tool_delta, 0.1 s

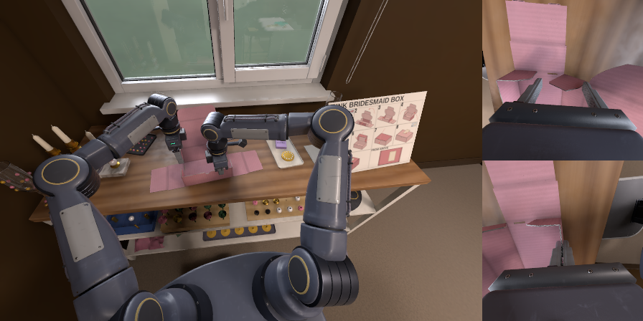R -80 567 420, -1 100 0, 24 0 -97, 2. L -256 556 504, 1 100 -3, -24 3 97, 81. Base. Head -14 50. Camera 624, 0 77 64, 100 0 0

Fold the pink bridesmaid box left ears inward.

R501500510500500501502 L499466490504500501499 B500500500
